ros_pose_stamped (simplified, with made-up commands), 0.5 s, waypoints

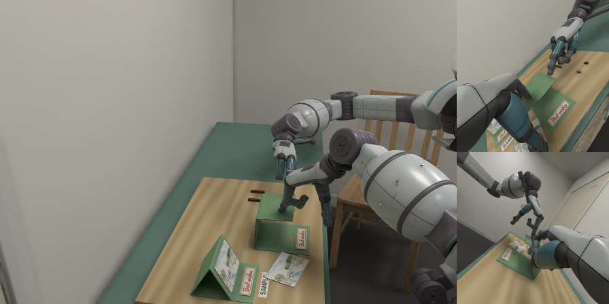R 695 -93 103, 16 52 -84, 25 80 54, 0, tips 45 96 117, 41 136 149, 8 50 80. L 684 111 139, 0 0 -100, -81 58 0, 75, tips 21 7 153, 22 -120 156, 8 -55 93. Camera 938 1025 719, -6 -92 -40, -100 7 -1
right_pose: {position: {x: 0.6949, y: -0.0934, z: 0.1028}, orientation: {x: 0.143, y: 0.948, z: 0.280, w: 0.044}}
right_gripper: {position: 0.0000}
right_thumb: {thumb_x: 0.0445, thumb_y: 0.0961, thumb_z: 0.1167}
right_index: {index_x: 0.0406, index_y: 0.1360, index_z: 0.1494}
right_middle: {middle_x: 0.0077, middle_y: 0.0500, middle_z: 0.0801}
left_pose: {position: {x: 0.6837, y: 0.1108, z: 0.1394}, orientation: {x: 0.458, y: -0.889, z: 0.000, w: 0.003}}
left_gripper: {position: 0.0745}
left_thumb: {thumb_x: 0.0213, thumb_y: 0.0075, thumb_z: 0.1533}
left_index: {index_x: 0.0219, index_y: -0.1204, index_z: 0.1555}
left_middle: {middle_x: 0.0083, middle_y: -0.0546, middle_z: 0.0929}

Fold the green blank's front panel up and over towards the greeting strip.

right_pose: {position: {x: 0.6957, y: -0.0899, z: 0.0873}, orientation: {x: 0.143, y: 0.948, z: 0.280, w: 0.044}}
right_thumb: {thumb_x: 0.0445, thumb_y: 0.0962, thumb_z: 0.1168}
right_index: {index_x: 0.0406, index_y: 0.1361, index_z: 0.1494}
right_middle: {middle_x: 0.0077, middle_y: 0.0500, middle_z: 0.0806}
left_pose: {position: {x: 0.6856, y: 0.1162, z: 0.1487}, orientation: {x: 0.458, y: -0.889, z: -0.001, w: 0.003}}
left_gripper: {position: 0.0668}
left_thumb: {thumb_x: 0.0213, thumb_y: 0.0015, thumb_z: 0.1533}
left_index: {index_x: 0.0218, index_y: -0.1182, index_z: 0.1548}
left_middle: {middle_x: 0.0082, middle_y: -0.0546, middle_z: 0.0922}
